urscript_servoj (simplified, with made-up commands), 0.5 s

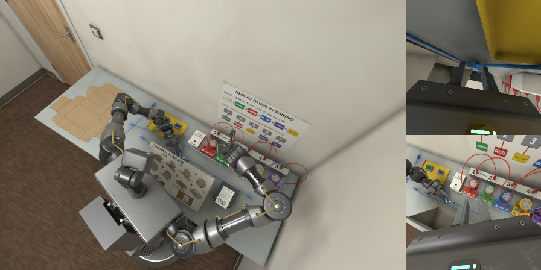R joints 118 27 -98 118 -57 0 136, 525 -51 356, 37 44 -82, 77 -64 0, 21. L joints 64 54 -102 99 -31 27 -147, 411 196 20, -15 -81 -57, 98 -19 0, 37. Torso joints 757. Base. Camera 42 -296 1404, 37 30 -88, 72 -69 6
right: servoj([2.0608, 0.4799, -1.7062, 2.0576, -0.9947, 0.0021, 2.3726])
right: rq_move(207)
left: servoj([1.1090, 0.9373, -1.7747, 1.7353, -0.5325, 0.4763, -2.5695])
left: rq_move(170)
set_torso([0.757])
set_base([0.000, 0.000, 0.0000])

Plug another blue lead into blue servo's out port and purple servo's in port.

right: rq_move(177)
left: servoj([1.1059, 0.9330, -1.7728, 1.7406, -0.5302, 0.4679, -2.5653])
left: rq_move(255)
set_base([0.000, 0.000, 0.0004])
